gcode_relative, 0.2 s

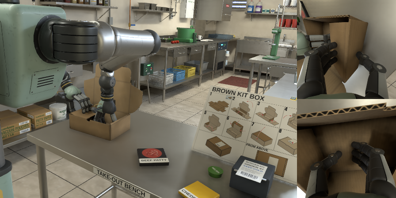R 497 -13 19, 0 1 -100, 4 100 1, 24, tips 0 -21 142, 23 21 145, 0 21 145, -23 21 145. L 501 142 65, -2 -64 -77, 2 77 -64, 49, tips 0 35 145, 23 -32 146, 0 -32 146, -23 -32 146. Base. Camera -472 -739 546, 85 44 -30, 47 -88 5

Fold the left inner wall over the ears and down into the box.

T1 G91 G1 X0.0 Y0.0 Z0.0 A0.0 B0.0 C0.0 S32.0
T2 G91 G1 X-0.9 Y-3.1 Z-4.9 A11.1 B-0.3 C0.2 S31.3
T2 M100 (index) 0.0 2.6 0.0
T2 M100 (middle) 0.0 2.4 -0.1
T2 M100 (ring) 0.0 1.7 0.0
